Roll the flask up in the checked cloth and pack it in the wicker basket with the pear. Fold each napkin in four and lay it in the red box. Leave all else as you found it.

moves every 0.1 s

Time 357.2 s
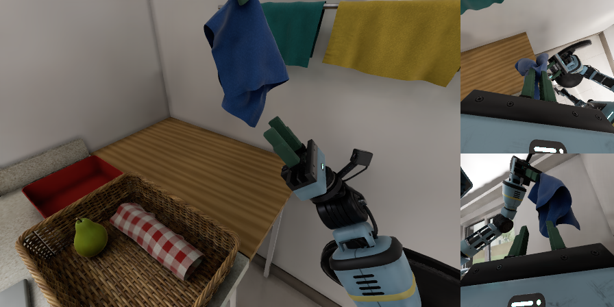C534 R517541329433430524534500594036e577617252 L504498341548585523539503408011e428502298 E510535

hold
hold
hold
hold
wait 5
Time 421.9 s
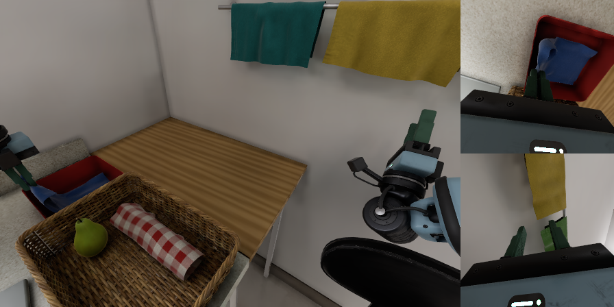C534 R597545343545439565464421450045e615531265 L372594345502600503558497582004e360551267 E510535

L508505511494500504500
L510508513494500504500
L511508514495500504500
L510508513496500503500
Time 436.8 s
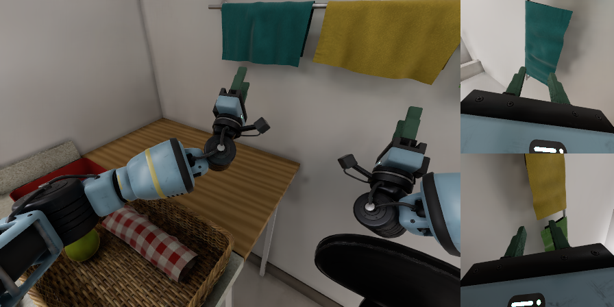C534 R592545347543439566466421449045e612531268 L509536385529444577520583552043e423573308 E510535

R482500511500497500500 B500500483
R481500512500496500500e486500511 B500500481
R479500513500495500500e485499511 B500500480
R478500513500496500500 B500500478
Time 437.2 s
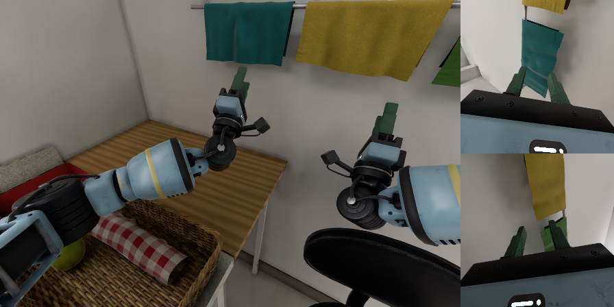C534 R583545353539438569469421446045e606532273 L509536385529444577520583552043e423573308 E510535

R478501513500496500500 B500500478
R477500513500495500500 B500500478
R476500513500495500500 B500500478
R477501512500496500500e485501509 B500500478
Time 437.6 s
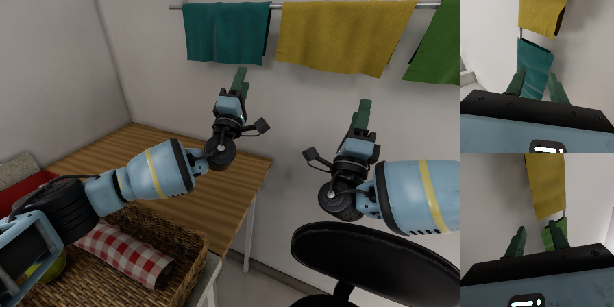C534 R573545359534438571473421444045e600534277 L509536385529444577520583552043e423573308 E510535

R478500510500496500500e484500509 B500500479
R479499509500496500500e487500507 B500500480
R481500509500496500500e489502506 B500500482
R483500508500497500500e490502505 B500500484
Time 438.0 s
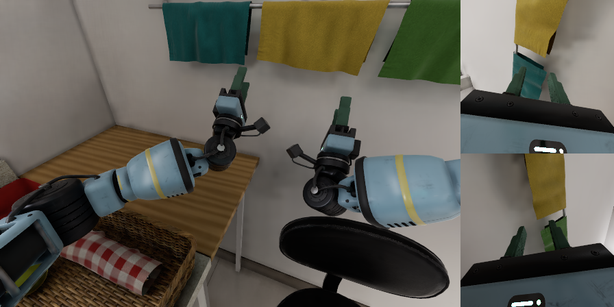C534 R565545362530438572476421443045e595534280 L509536385529444578520583552043e424573308 E510535

R485500506500497500500e491501504 B500500487
R488501505 B500500489
R491501504500498500500 B500500492
R495500502 B500500495
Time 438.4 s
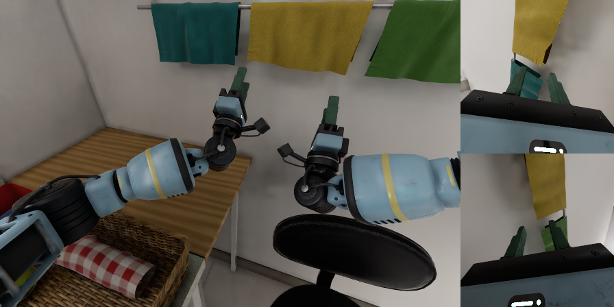C534 R560545365528438574478421442045e591536282 L509536385529444577520583552043e424573308 E510535

hold
R499499500
hold
hold
hold
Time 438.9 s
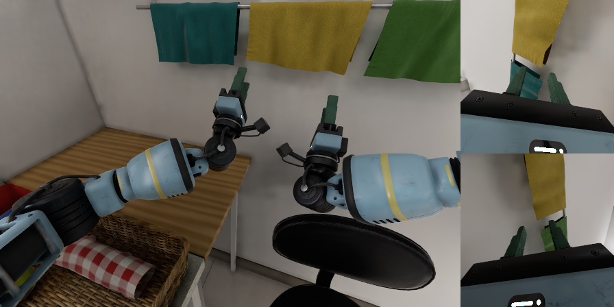C534 R559545365528438574478421442045e591536282 L509536385529444577520583552043e424573309 E510535

R501498502 L501499502501500500500
R502496504501500500496e503506500 L502498504502500499495
R503494508503500499500e506511499 L503497507504500498500
R505493512503500498496e505514500 L504496510505500498495
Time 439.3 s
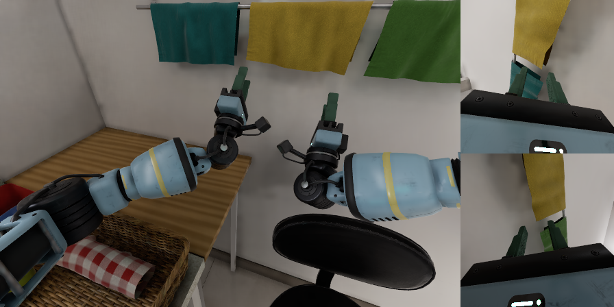C534 R560544366528437573478422441041e592538282 L510535386528442576521581554038e427573309 E510535

R506490513504500498500e503511500 L505495512506500498500
R506490513504500499496e501510501 L505495512507500498495
R505490513504500499500e498508502 L505496512506499498500
R505491512504500498500e496504502 L504496511506499498500
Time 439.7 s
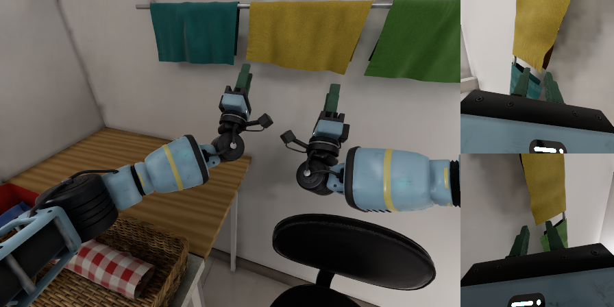C534 R563539373526432568476427436033e593542282 L512533392526433570524574563028e434571310 E510535

R503492509 L503495507505500499500
R502497506501500499500 L502498504
L501499502501500499500
hold
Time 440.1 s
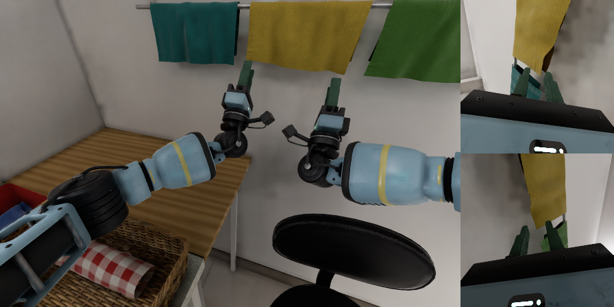C534 R564537376525429566475429434033e591543283 L513532394525429566525571566028e439570310 E510535

R500500500 L500501500500500500500
hold
R500499500
R501499501 L501499501
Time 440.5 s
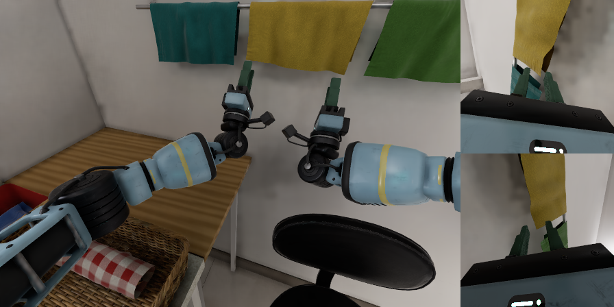C534 R564536376525429566475429434033e591543283 L513532394525429566525571566028e439570310 E510535

R501498502 L501497502
R501496504 L501495504
R502493505 L501494506
R502492506 L502493506
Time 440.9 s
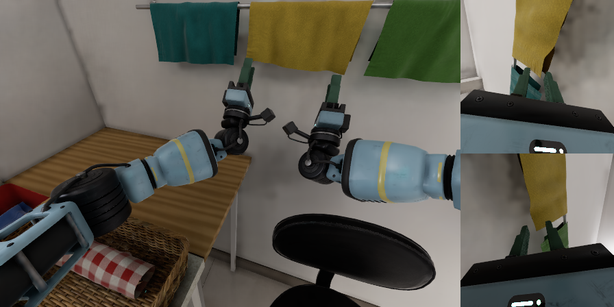C534 R564535377525429566475429434033e591542283 L513530396525429566525571566028e440568310 E510535

R503492507 L503494506
R502492507 L503494506
R502492506 L502493507
R502493506 L502492507
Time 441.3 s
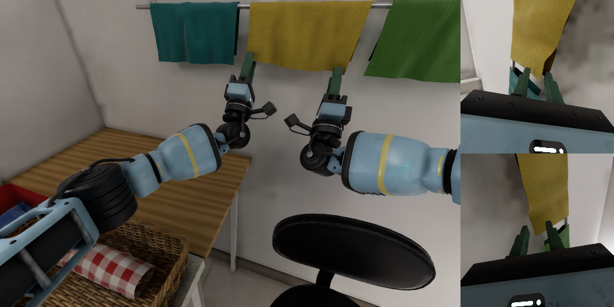C534 R565532380525429566475429434033e590541283 L514528398525429566525571566028e444566311 E510535

R503493507 L503493506
R502493507 L502494506
R502493506 L502494506
R501495504 L501495504
